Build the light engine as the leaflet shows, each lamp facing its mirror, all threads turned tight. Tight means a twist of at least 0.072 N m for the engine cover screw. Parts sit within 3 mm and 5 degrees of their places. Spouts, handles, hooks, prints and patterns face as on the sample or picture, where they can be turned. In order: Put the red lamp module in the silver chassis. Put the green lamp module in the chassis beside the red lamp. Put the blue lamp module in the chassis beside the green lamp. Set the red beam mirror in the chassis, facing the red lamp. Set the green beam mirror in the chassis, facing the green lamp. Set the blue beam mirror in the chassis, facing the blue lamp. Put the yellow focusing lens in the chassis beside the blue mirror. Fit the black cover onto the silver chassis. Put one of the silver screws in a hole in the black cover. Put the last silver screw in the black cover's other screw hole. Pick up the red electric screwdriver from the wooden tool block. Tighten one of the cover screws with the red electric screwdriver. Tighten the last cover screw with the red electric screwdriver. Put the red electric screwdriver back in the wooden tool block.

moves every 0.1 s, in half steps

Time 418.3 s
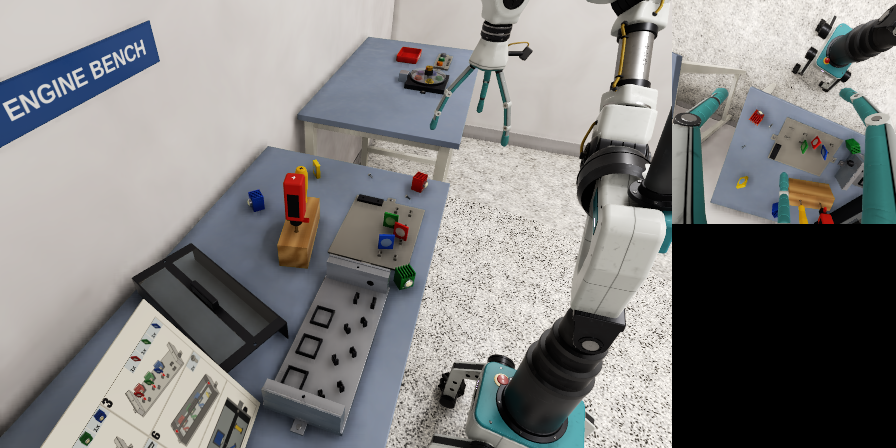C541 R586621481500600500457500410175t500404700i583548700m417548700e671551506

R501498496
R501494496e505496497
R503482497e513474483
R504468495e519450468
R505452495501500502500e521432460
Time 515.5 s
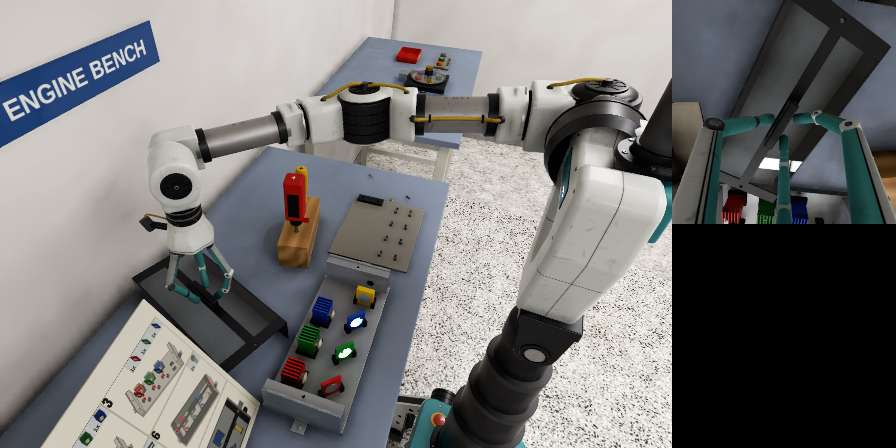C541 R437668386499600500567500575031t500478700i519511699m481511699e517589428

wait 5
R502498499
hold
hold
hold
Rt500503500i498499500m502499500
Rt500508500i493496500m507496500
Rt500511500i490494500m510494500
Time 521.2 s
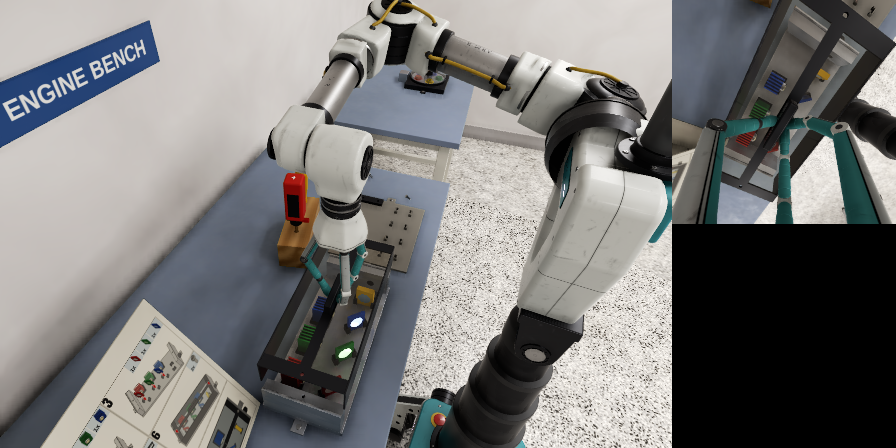C541 R504648370500600501595500468007t500483698i505504696m495504697e528559453

Rt500535485i486474488m512474489
hold
hold
R501518496496502501500t500533487i470482482m530482482
R502542494494502500500
R503564497
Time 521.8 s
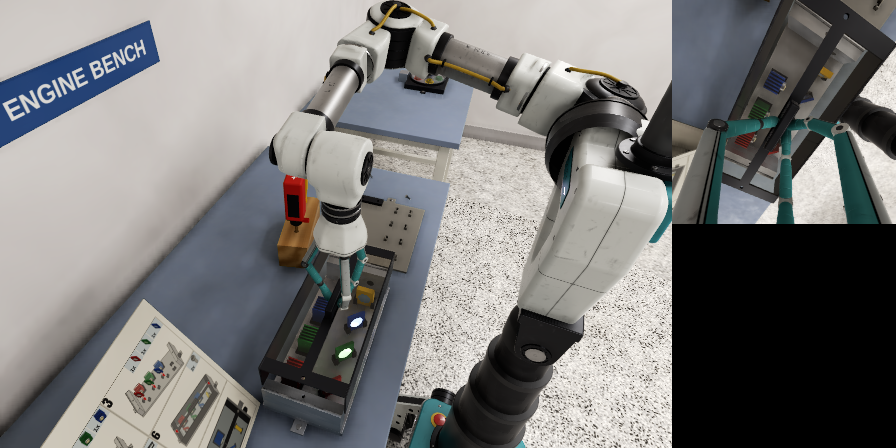C541 R504652369500600498594500467007t500486698i504506696m496506697e528561454

R503570497i471479482m528478482
R501564496e494534500
R502550494e493522496
R503530497
hold
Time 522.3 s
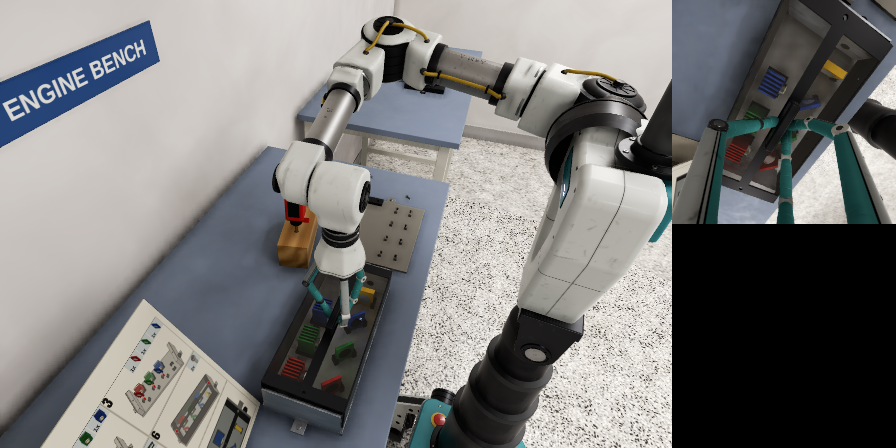C541 R504664369500600498594500467007t500486698i504506696m496506697e527568453

hold
Rt500530487i472478481m528477481
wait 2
R501500496
R501504496
R501508496
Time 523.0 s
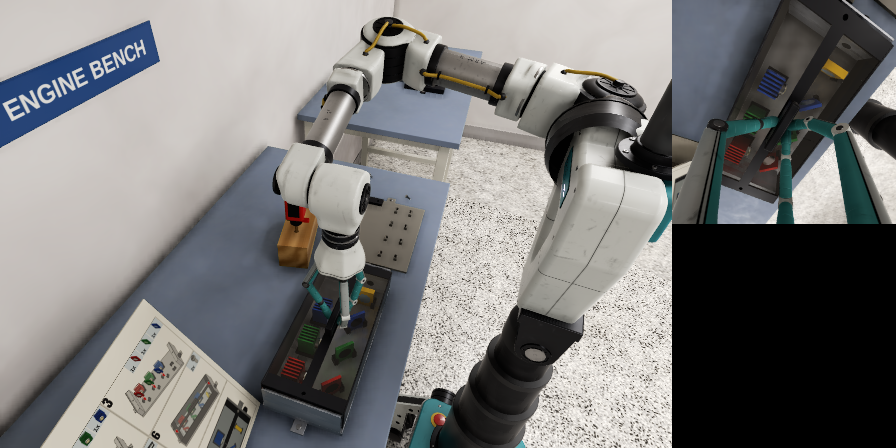C541 R504665369500600498594500467006t500485698i504506696m496506696e526568453

R502510499
R502508499
hold
Ri472478482m527477482
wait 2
R501492496t500516494i486488492m514488492
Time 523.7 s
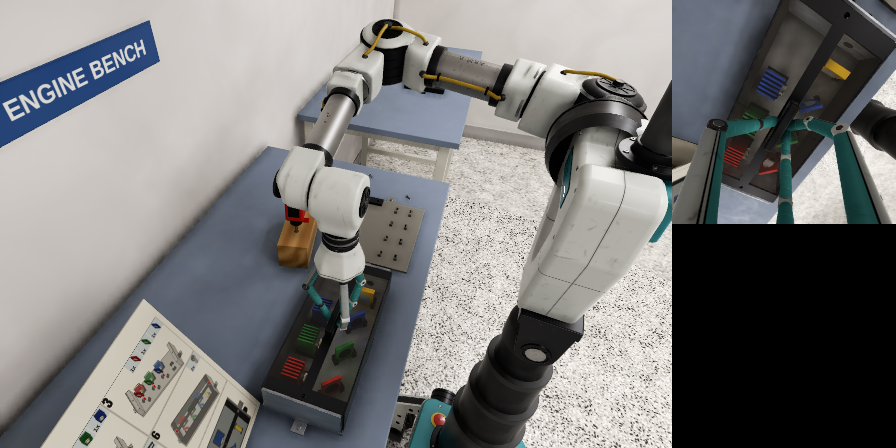C541 R504666369500600498594500467006t500485698i504506696m496506696e526569453

R501484496t500501500i500500501m501500500
R501476496t500499500i501501500m499501500
R501472498t500499500i501501500m499501500
R502478499t500499499i501500499m499500499
Rt500499500i502501500m498501500
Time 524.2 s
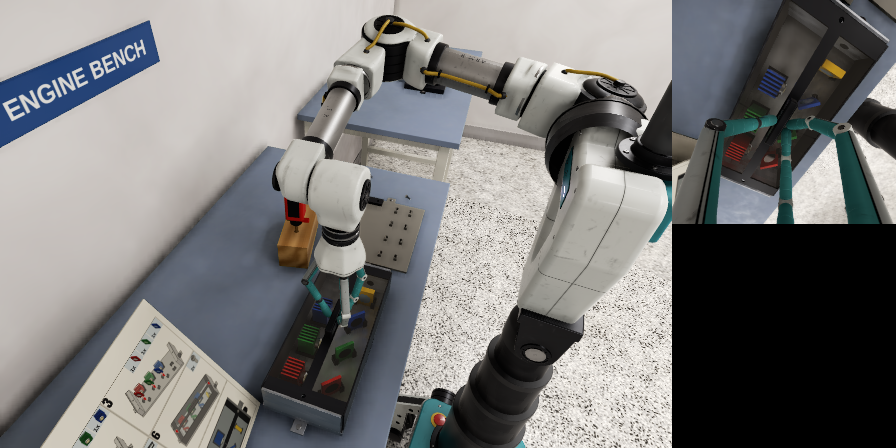C541 R504662369500600498594500467012t500482698i507507697m494507697e527567454

Rt500498500i502501500m497501500
Rt500498500m498501500
Ri503501500m497501500
Rt500499500i507502501m493502501
Rt500500501i508502502m492502502
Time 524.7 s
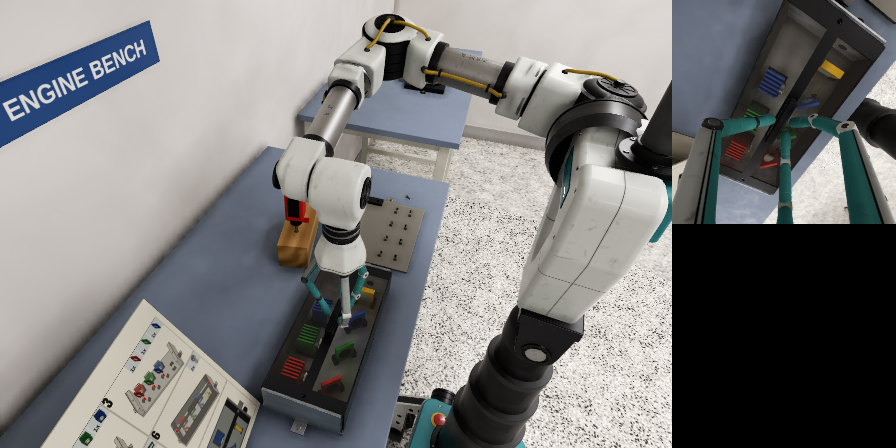C541 R504662369500600498594500467022t500479698i513509697m488509697e527567454

Ri506502502m493502502
R499500496t500500501i504501502
Rm498500501
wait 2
Rm499500500
hold
R501498498
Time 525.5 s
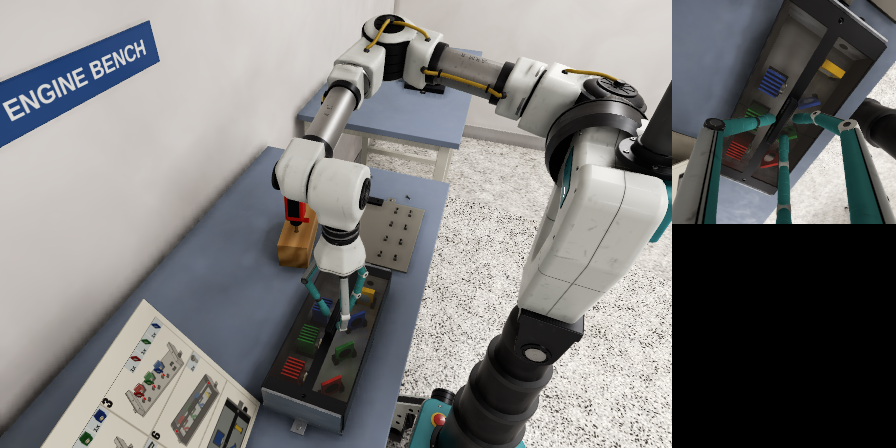C541 R504662369500600498594499467029t500479699i518511700m481510699e527567453

R502490507500502500500t500505500i496497500m504498500
R506476524500506500500
R510470555500514500500t500501500i499499499m501500500
R516476592500528500500t500508498i489494496m510494497
R522488618500546500500t500501500i499500500m501499500
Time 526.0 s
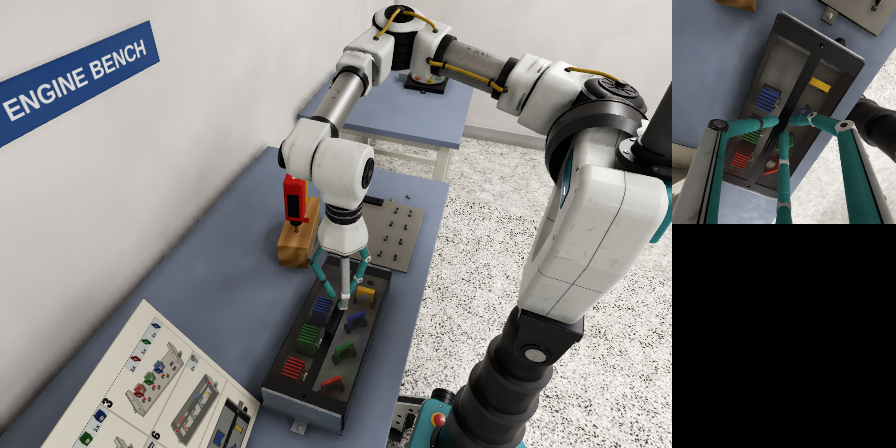C541 R506658380499600498591500457012t500487698i510506698m489506698e532565461

R524500631501562498500
R524508631501574498500t500496501
R523512629501578496500e597498591
R523512629501580496500
R523512629503582497500
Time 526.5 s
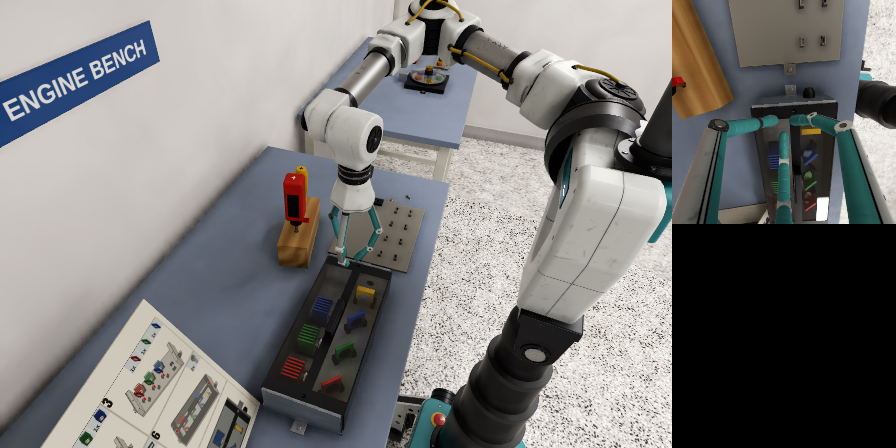C541 R511660408500600497555498417019t500483699i514508700m486508699e552564482

R522512631502582499500
R523514629502582499500
R523514629501582498500
R523514629501582498500e613510550
R522514631502582499500
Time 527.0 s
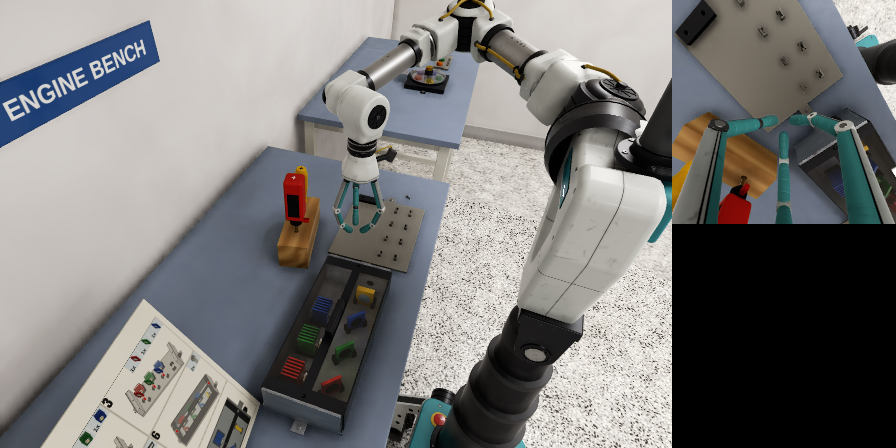C541 R515663434499600498504498400019t500483699i514508700m486508699e576567496

R522514631503580497500
R522514631503580497500
R522514631501582498500
R522514631502582499500
R523512629502582499500e580512511
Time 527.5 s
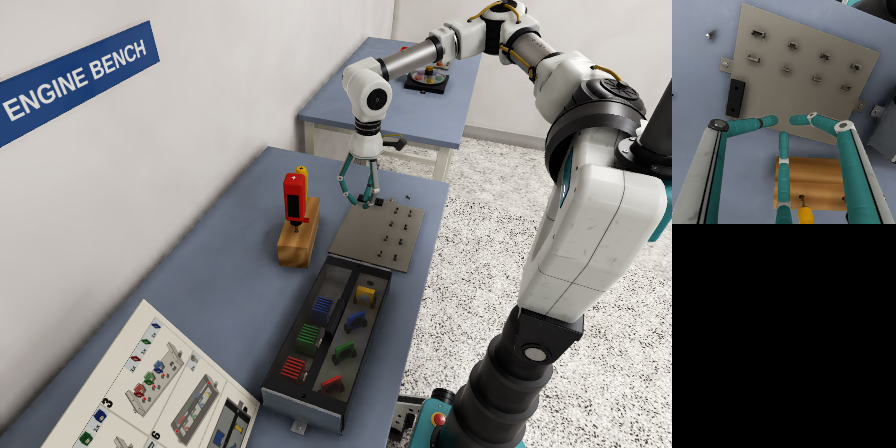C541 R521667465500600498441499419019t500483699i514508700m486508699e597571502

R523512629502582499500
R523512629502582501500
R522514631502580501500
R524516631502580499500
R522516631502574499500e537510502
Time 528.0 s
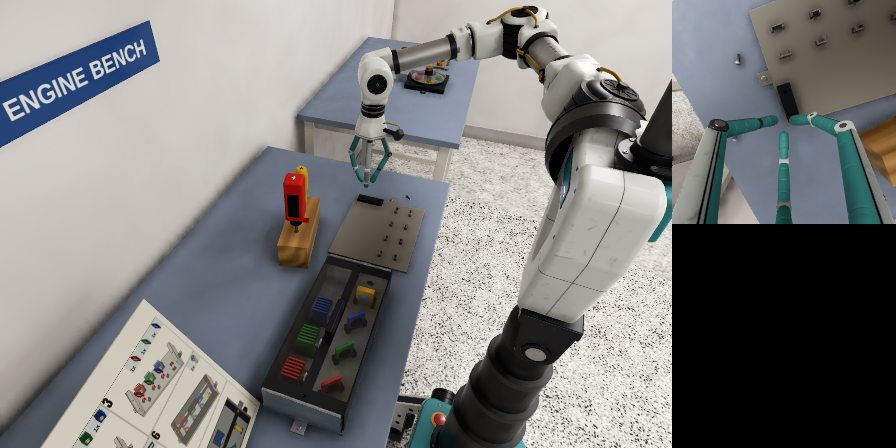C541 R526670493500600499406500466019t500483699i514508700m486508699e610574503

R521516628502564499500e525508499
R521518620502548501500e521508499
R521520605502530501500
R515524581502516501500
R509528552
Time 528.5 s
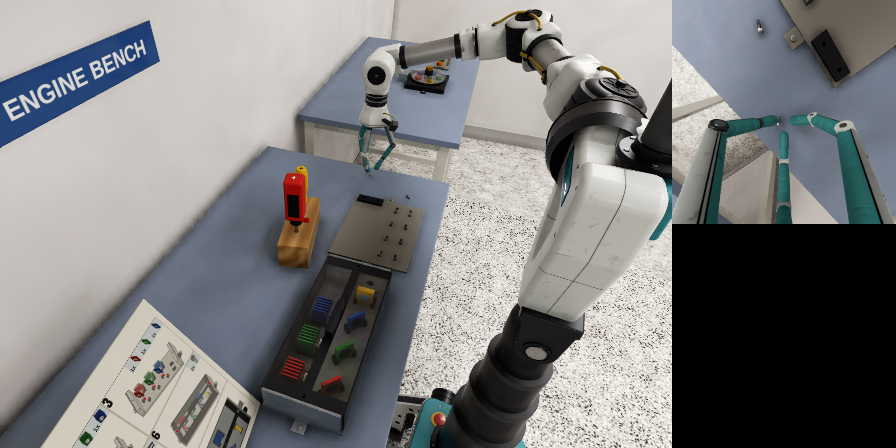C541 R529675515500600499400500494019t500483699i514508700m486508699e614575503

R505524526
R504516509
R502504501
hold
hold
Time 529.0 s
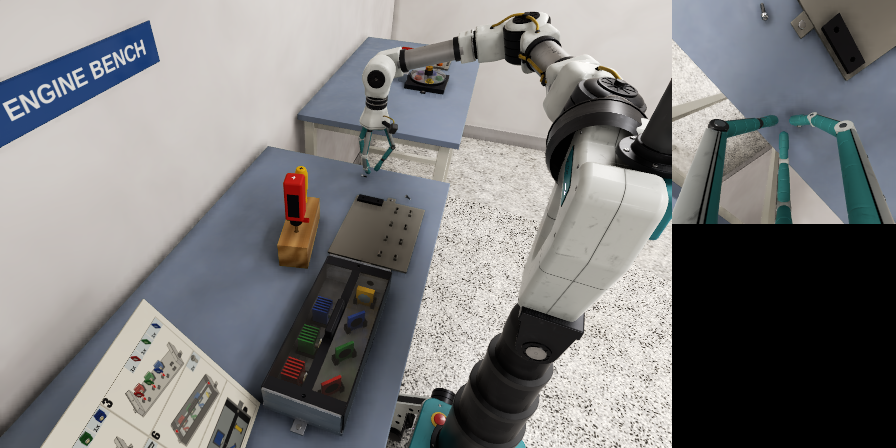C541 R530678519500600500400500494019t500483699i514508700m486508699e613577503

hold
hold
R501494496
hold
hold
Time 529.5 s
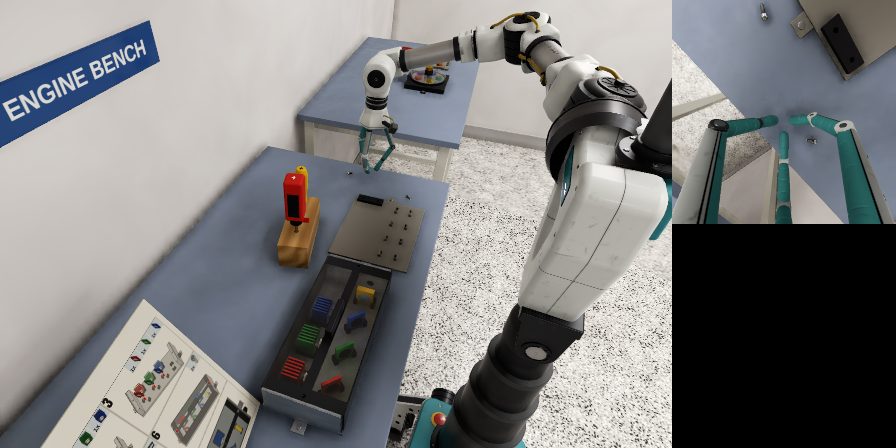C541 R530678519500600500400500494019t500483699i514508700m486508699e613576503

R501496496
hold
hold
R490494497500486500500
R482492497500468500500
R475490499500448500500
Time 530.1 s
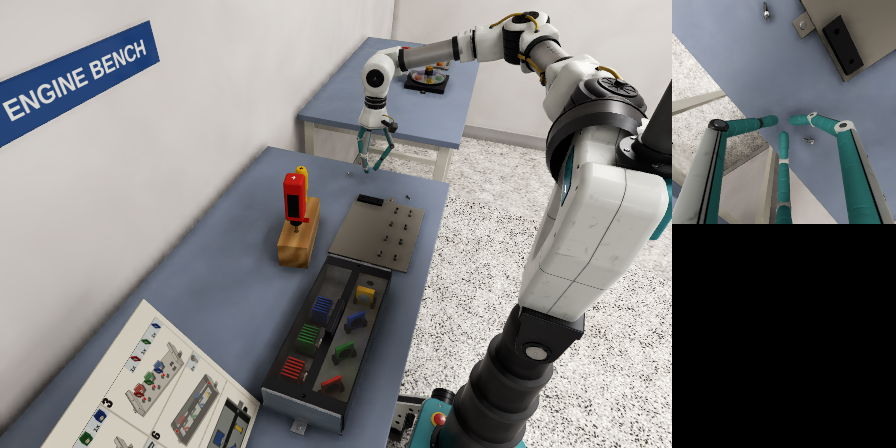C541 R529678519500600500401500487019t500483699i514508700m486508699e612576503

R475490499500434500500
R475490499500426500500
R475490499502422501500e475500499
R474490497502420501500e473496499
R473490499501420502500e473494499
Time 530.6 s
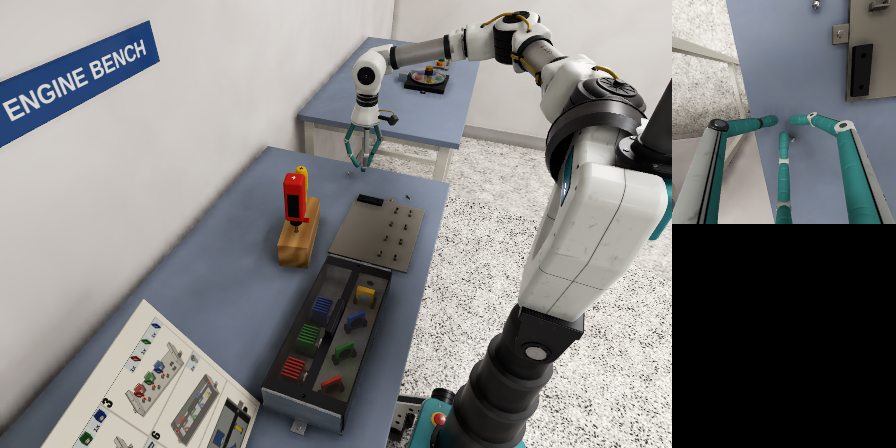C541 R523676519500600500421500439019t500483699i514508700m486508699e607576503

R473490499499420502500e471498498
R473492499500422500500e471506498
R476494498500422500500e476506498
R476494498500426500500
R476494498502434501500
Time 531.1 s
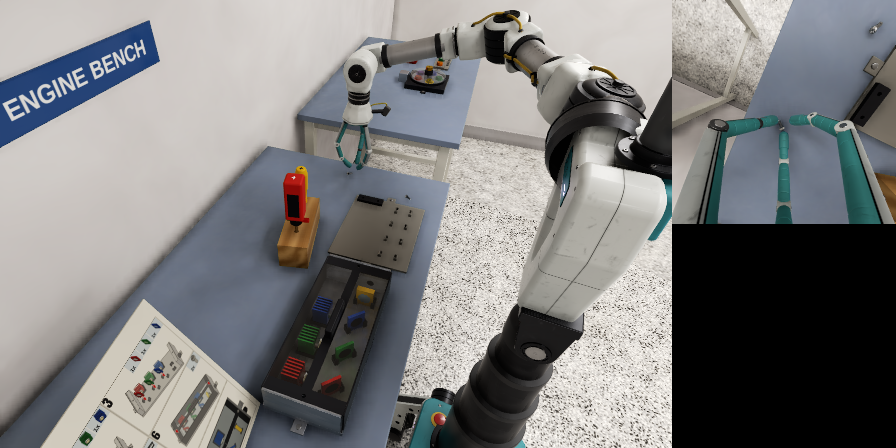C541 R517675519500600499466499406019t500483699i514508700m486508699e601576502

R480498499502444501500
R482508499502460501500
R486518498500476500500
R492516498
R497508497499496502500
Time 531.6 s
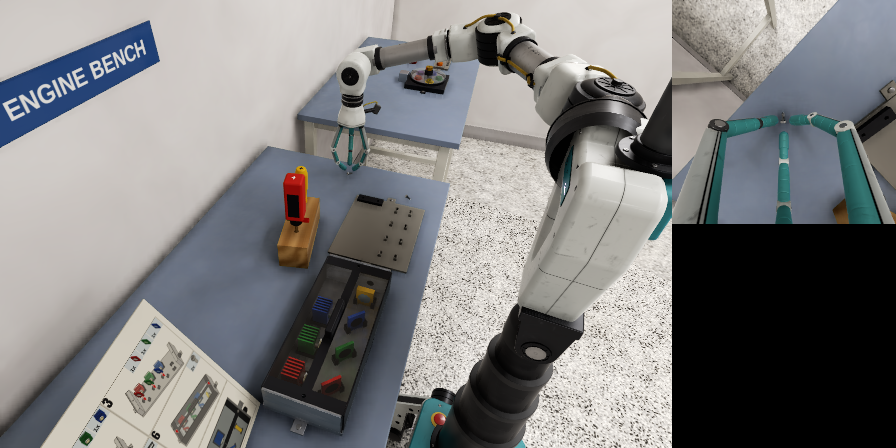C541 R514678520500600500494500400019t500483699i514508700m486508699e597577502

hold
hold
hold
hold
R501502496
R501506496501498498500
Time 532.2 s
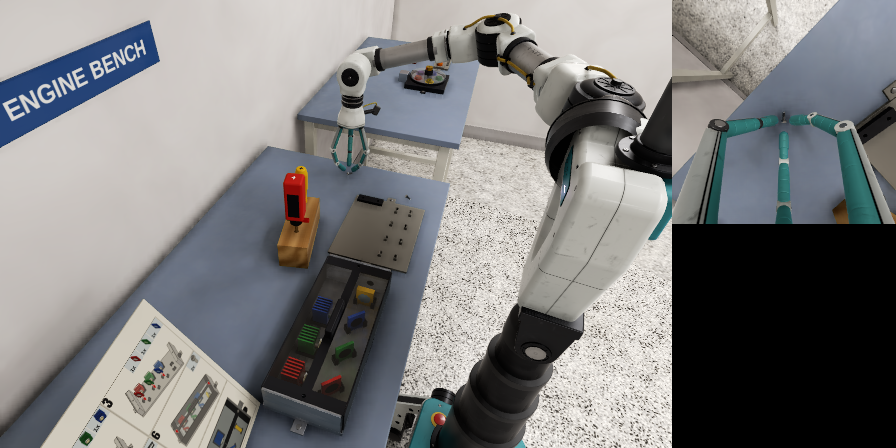C541 R513678520499600500494500400019t500483699i514508700m486508699e597578502

R501510496
R499512496
R501512496
R501510496
R501510498
